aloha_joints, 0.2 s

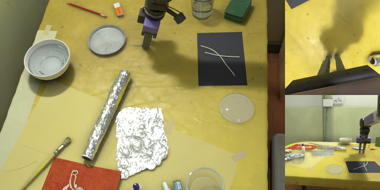R joints -71 77 -94 26 -96 62 -168, 389 761 755, 1 25 -97, -100 4 0, 20. Torso joints 359. Camera -418 543 1789, 49 17 -85, 15 -98 -10
[-1.239, 1.341, -1.637, 0.461, -1.669, 1.085, -2.939, 0.18, 0.359]

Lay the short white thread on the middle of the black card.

[-1.240, 1.340, -1.636, 0.458, -1.668, 1.085, -2.941, 0.00, 0.359]
